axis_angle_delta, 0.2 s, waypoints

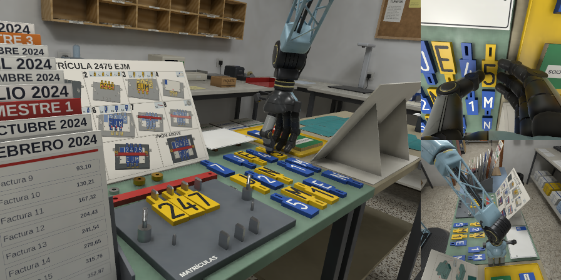R 853 -185 34, 0 0 -100, 24 -97 0, 24, tips 0 -25 176, 30 22 178, 0 22 178, -30 22 178. Base. Camera 97 511 335, 82 -49 -29, -49 -87 9

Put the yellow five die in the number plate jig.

position: 0.0 0.0 -0.3; rotation: -0.30 -0.95 -0.04 0.1; gripper: 1.4; thumb: 0.0 0.5 0.0; index: 0.0 -0.6 0.0; middle: 0.0 -0.5 0.0; ring: 0.0 -0.5 0.0
base: 0.0 0.0 0.0
